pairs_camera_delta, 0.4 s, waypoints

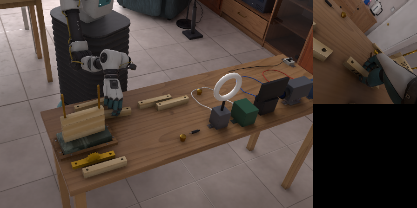R -181 29 1429, -20 86 47, 37 51 -78, 19, tips 16 32 125, 22 66 125, 3 66 124, -10 40 66, -21 39 60. Base. Camera 968, 8 -77 -63

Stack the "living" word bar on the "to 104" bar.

position x=+0 y=-6 z=-5 grip=-15 thumb thumb_x=-1 thumb_y=+14 thumb_z=-4 index index_x=-1 index_y=-6 index_z=-2 middle middle_x=+1 middle_y=-5 middle_z=-2 ring ring_x=+0 ring_y=+0 ring_z=+0 little little_x=+0 little_y=+0 little_z=+0 | base forward=+0 left=+0 turn_left=+0.0
